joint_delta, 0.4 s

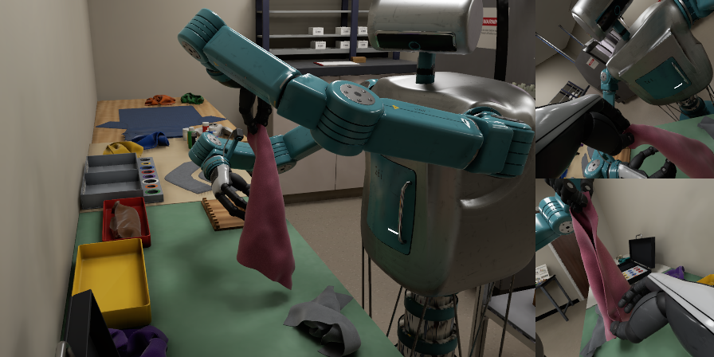R joints 55 32 -44 92 111 -73 10, 431 -42 181, -67 54 -50, 63 78 0, 27, tips 15 26 124, 21 68 125, 4 68 126. L joints 108 6 -67 53 133 -109 -81, 443 1 368, -6 -16 -99, 83 54 -13, 0, tips 15 -43 122, 21 -53 124, 5 -52 124. Torso joints 301. Base. Camera 704 983 589, -27 -91 -31, -96 28 0

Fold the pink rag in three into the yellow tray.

Rt500500500i500500500m500500500 L500500500500500500500501t502487494i499509496m500504498 B500500500
